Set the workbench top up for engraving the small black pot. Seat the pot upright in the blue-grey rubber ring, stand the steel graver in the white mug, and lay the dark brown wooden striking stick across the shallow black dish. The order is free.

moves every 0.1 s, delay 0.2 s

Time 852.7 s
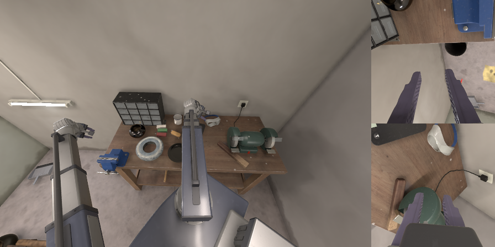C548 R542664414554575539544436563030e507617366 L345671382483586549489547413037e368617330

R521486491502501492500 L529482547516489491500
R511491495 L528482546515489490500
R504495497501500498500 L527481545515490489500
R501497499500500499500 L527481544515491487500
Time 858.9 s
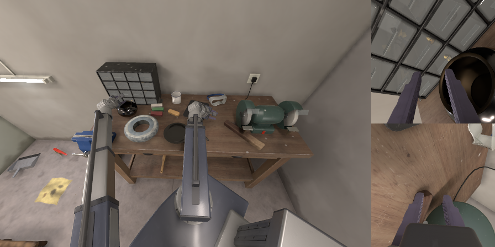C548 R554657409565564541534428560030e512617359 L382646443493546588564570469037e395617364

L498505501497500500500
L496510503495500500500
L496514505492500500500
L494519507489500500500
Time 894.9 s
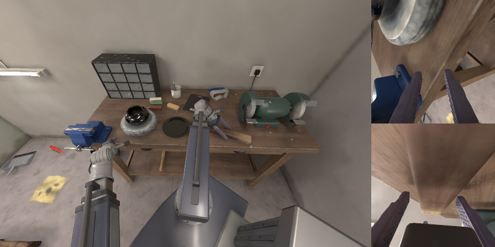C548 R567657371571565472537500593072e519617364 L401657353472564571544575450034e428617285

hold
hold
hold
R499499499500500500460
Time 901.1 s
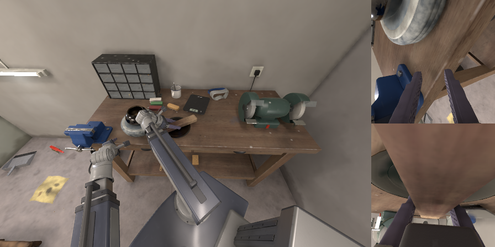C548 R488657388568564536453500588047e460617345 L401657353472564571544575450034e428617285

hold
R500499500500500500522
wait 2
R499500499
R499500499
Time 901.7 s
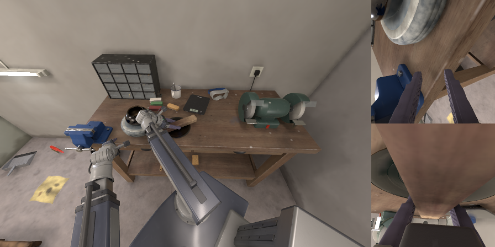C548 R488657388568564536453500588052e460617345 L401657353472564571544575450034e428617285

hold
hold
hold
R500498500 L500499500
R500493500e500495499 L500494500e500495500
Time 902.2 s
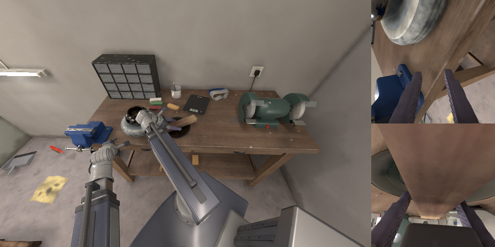C548 R488657388568564536453500588069e460617345 L401657353472564571544575450034e428617285

R500486500e500487499 L500486500e500487500
R500477499e500480499 L499477499e501480499
R500471499e499476498 L499471499e501476498
R499467499e498475498 L500467499e501475497
R499469500500500501500e499475499 L500469500e501475498
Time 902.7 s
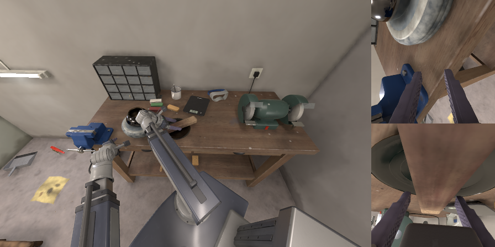C548 R488657388568564536453500588069e460617345 L401657353472564572544575450034e428617285

R500471500e500476499 L500472500e501476500
R500472500e500476499 L499472500e500476500
R500472500e500476499 L500472499e501476500
R500475500e501476500 L500475499e500476501
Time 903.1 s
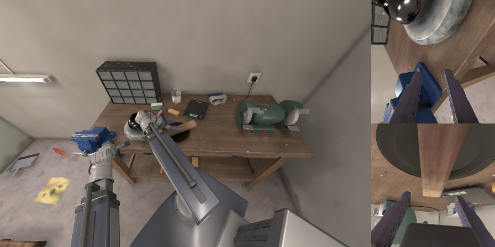C548 R488656388569563537453500588069e460617344 L401656353472563573543576451034e428617285

R500481499e502478500 L500481500e499478503
R500489499
hold
R499500500
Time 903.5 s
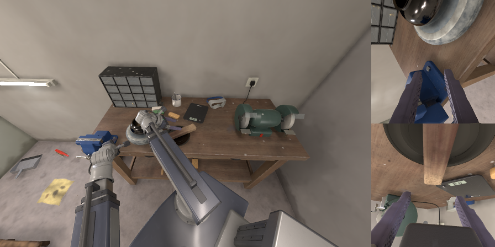C548 R488657388568564536453500588069e460617345 L401657353472564572543575450034e428617285

hold
hold
hold
hold
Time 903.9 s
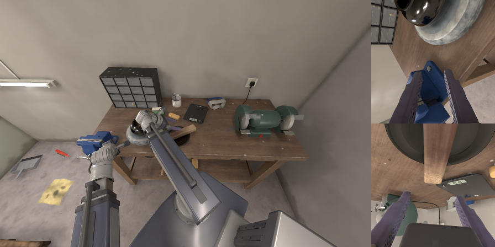C548 R488657388568564536453500588069e460617345 L401657353472564572544575450034e428617285

hold
hold
hold
hold
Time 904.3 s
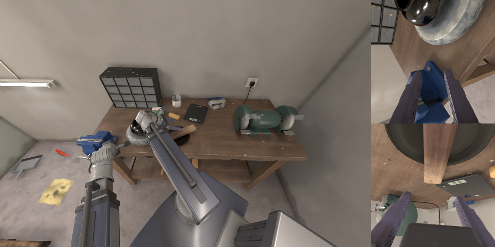C548 R488657388568564536453500588069e460617345 L401657353472564572544575450034e428617285

hold
hold
hold
hold
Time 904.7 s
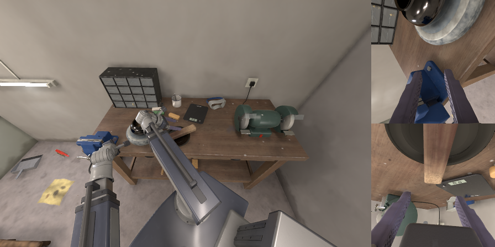C548 R488657388568564536453500588069e460617345 L401657353472564572544575450034e428617285

done
